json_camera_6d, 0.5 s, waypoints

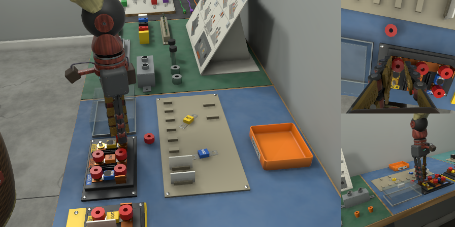R -117 42 858, 4 82 57, 30 54 -79, 23. Camera 583, -4 -82 -57
{"arm": {"position": [-0.117, 0.042, 0.858], "rotation": [0.955, -0.198, 0.222, 0.295, 0.538, -0.790], "gripper": 0.023}}

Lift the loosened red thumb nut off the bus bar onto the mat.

{"arm": {"position": [-0.117, 0.041, 0.859], "rotation": [0.096, -0.576, 0.812, 0.995, 0.026, -0.100], "gripper": 0.019}}
